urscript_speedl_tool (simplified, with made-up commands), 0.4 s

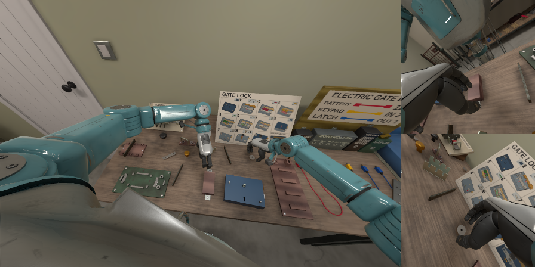R 266 573 365, 0 100 -1, -40 1 92, 41, tips 14 19 124, 21 74 125, 4 75 125. L 12 532 309, -2 99 -12, -29 11 95, 38, tips 15 -20 124, 21 -72 125, 4 -74 125. Base. Camera 620, 0 75 67, 100 0 0

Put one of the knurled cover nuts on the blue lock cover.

right: speedl(in_tool([-0.006, 0.009, 0.013, 0.00, 0.00, 0.00]), a=5)
right: rq_move(147)
right: set_thumb([0.000, 0.000, 0.000])
right: set_index([0.000, 0.000, 0.000])
right: set_middle([0.000, 0.000, 0.000])
left: speedl(in_tool([-0.023, 0.085, -0.008, 0.05, -0.09, -0.70]), a=5)
left: rq_move(148)
left: set_thumb([0.000, -0.001, -0.001])
left: set_index([0.000, 0.001, -0.001])
left: set_middle([0.000, 0.001, 0.001])
set_base([0.000, 0.000, 0.000])
